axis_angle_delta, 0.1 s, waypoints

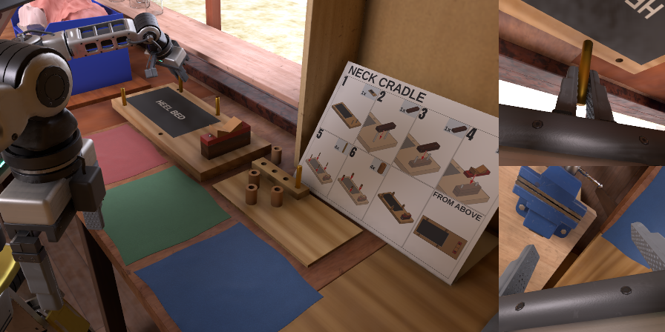R 302 -159 1156, 0 0 -100, 0 100 0, 110. L 230 723 1001, 26 51 -82, -89 46 0, 11. Base. Camera 520 -501 1517, -6 83 -56, 100 8 1

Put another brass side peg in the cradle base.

right position: 0.0 0.0 0.0
left position: -1.5 2.2 -0.7; rotation: 0.14 -0.01 -0.99 1.9; gripper: 0.0
base: 0.0 0.0 0.0
